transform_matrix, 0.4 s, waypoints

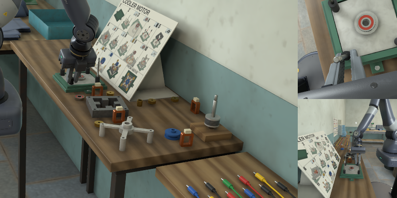R 394 190 862, -1 44 -90, 100 2 0, 14. Camera -128 -1303 1442, 45 81 -37, 89 -44 10
matrix: -0.014 1.000 -0.008 0.394 0.899 0.016 0.437 0.190 0.437 -0.001 -0.899 0.862; gripper: 0.014

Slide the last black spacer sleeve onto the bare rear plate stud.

matrix: -0.007 1.000 -0.001 0.394 0.900 0.007 0.437 0.190 0.437 0.002 -0.900 0.859; gripper: 0.000
